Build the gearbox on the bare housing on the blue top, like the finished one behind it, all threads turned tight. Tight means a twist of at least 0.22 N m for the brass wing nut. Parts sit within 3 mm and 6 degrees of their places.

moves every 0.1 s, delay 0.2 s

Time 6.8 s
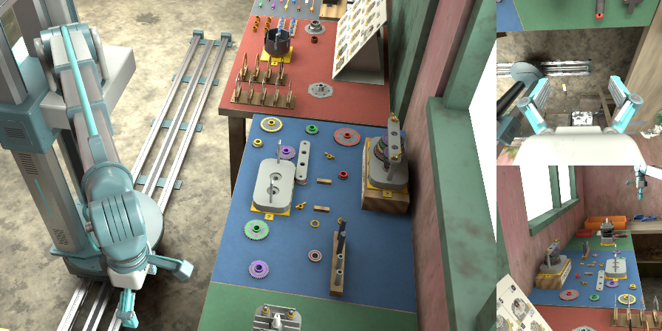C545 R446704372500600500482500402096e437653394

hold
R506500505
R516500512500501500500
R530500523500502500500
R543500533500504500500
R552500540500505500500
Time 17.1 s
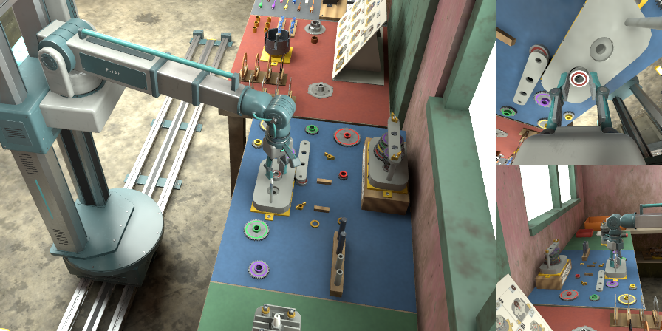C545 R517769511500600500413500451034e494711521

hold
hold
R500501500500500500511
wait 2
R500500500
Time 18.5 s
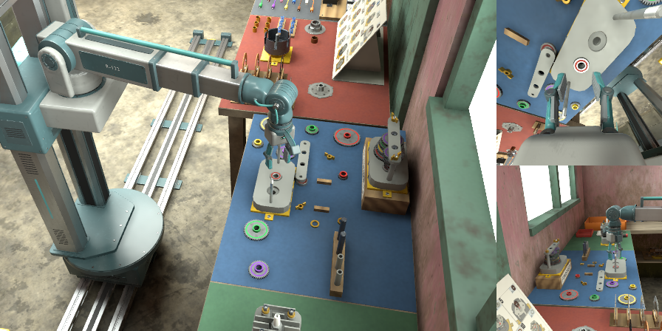C545 R518755512500600499408500461047e495699523

R539483537498521500500
R538503536498520500500
R532526531498520499500
R525543524498519499500
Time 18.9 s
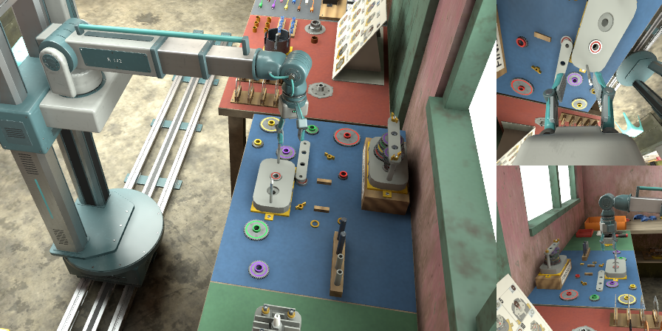C545 R528741522499600496401499483048e505687532

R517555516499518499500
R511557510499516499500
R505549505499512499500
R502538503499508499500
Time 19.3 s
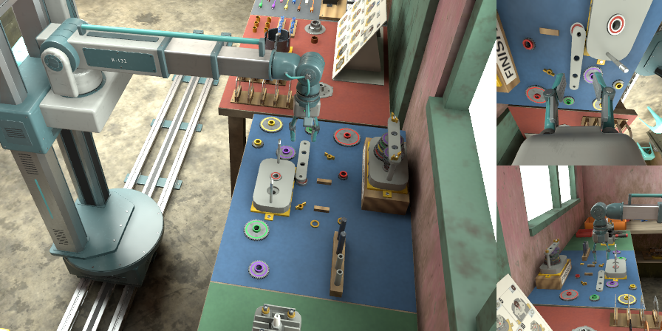C545 R538753530499600494400499505048e514697540

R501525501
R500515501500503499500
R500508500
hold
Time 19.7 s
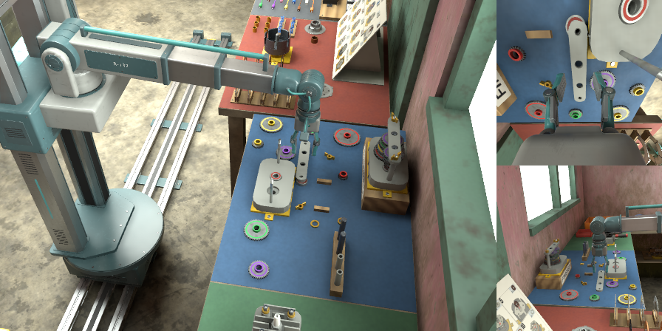C545 R539767532499600493401500517048e516709542

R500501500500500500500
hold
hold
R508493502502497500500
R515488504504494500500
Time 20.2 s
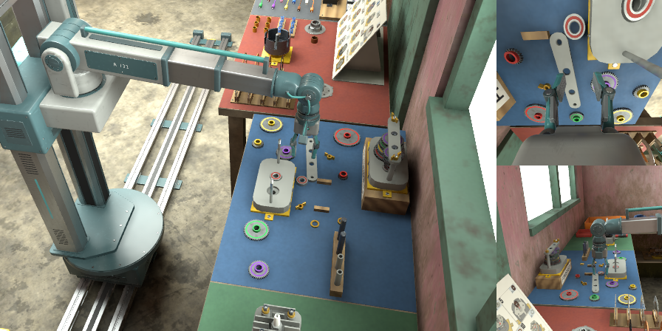C545 R539769532499600493402501518048e515711542

R520490506505492500500
R518497506505492500500
R512504504504494500500
R507507502
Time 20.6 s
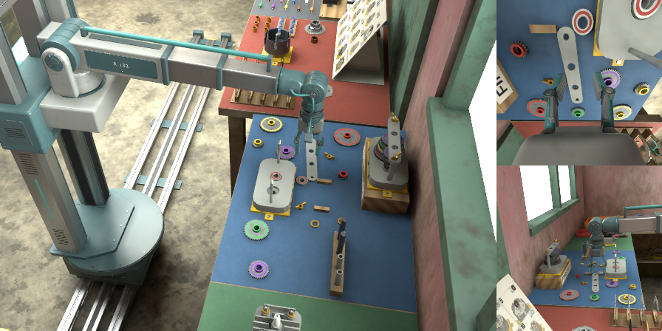C545 R543766533500600497401500513048e519708541

R502506501501498500500
hold
hold
R500500500
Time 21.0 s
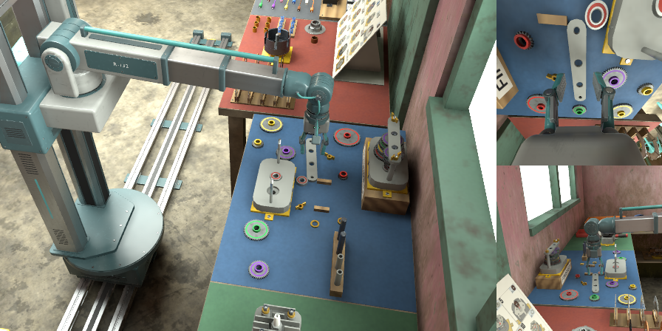C545 R546768534500600500400500508048e522710540

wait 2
R500508499
R501517498
R501523498
R501524499
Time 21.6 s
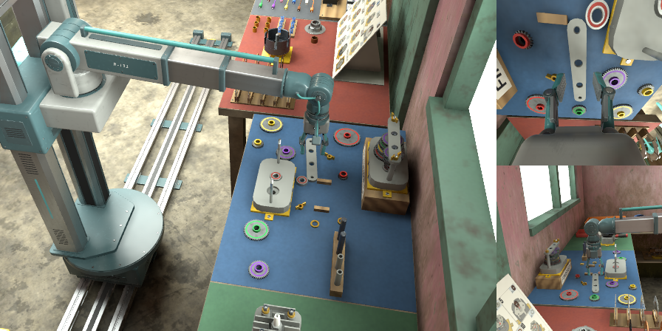C545 R546768534500600500400500507048e522710540

R500520499
R500515500
R500509500
R500506500500500500470
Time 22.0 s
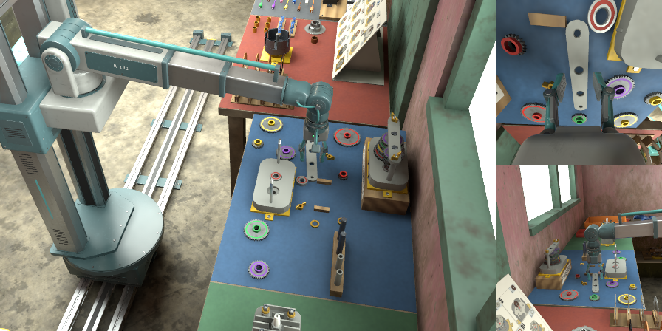C545 R546776533500600500400500507048e522717539

hold
hold
hold
hold
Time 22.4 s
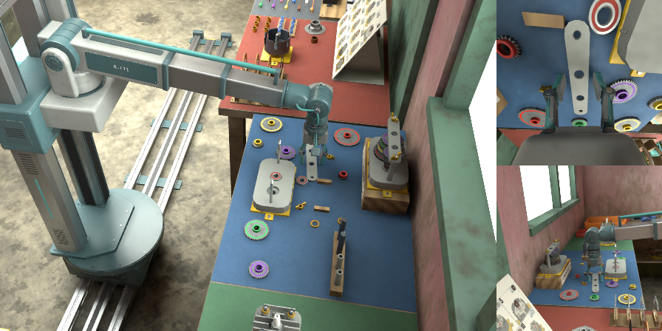C545 R546778533500600500400500507047e522719539

hold
hold
hold
R500488500
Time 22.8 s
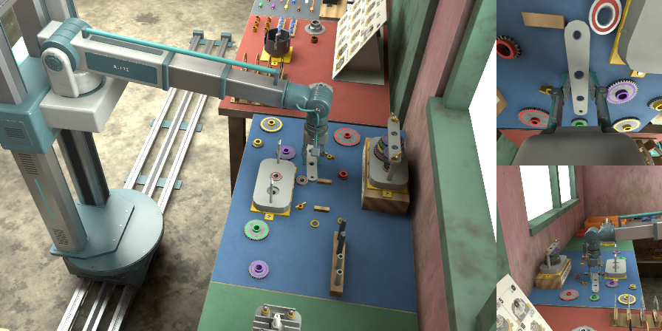C545 R546779533500600500400500507032e523719539

R500477501
R501471504
R501475508
R501492509
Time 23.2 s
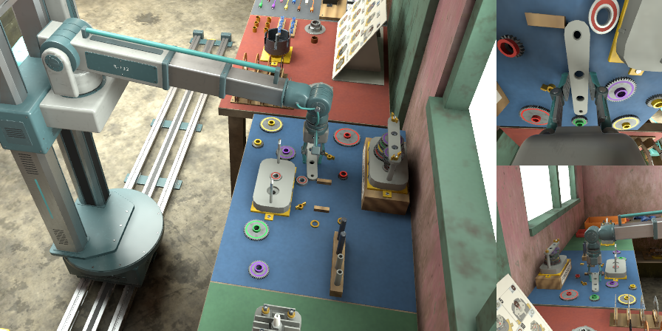C545 R546776533500600500400500507032e522717539

R501509507
R501516504
R501515502
hold
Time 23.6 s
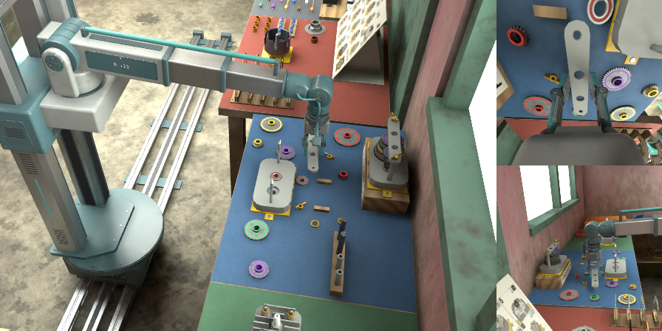C545 R547771536500600500400500507032e523713542

R500503500
hold
hold
R500504500
